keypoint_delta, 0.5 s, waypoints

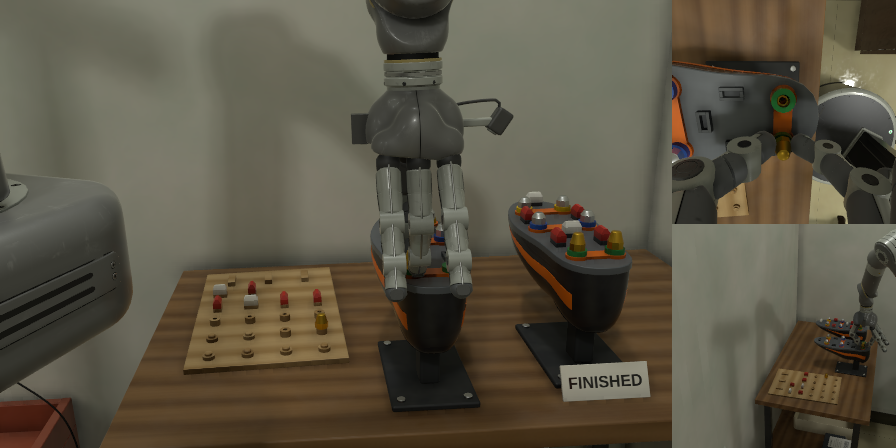R 79 249 687, 1 100 -5, 0 -5 -100, 12, tips 0 -19 175, 30 107 171, 0 16 179, -30 103 174. Base. Camera 427, -1 30 95, 100 3 0

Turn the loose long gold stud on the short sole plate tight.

R498501500498501515499499484t500491500i500507495m500508499r500515489 B500500500
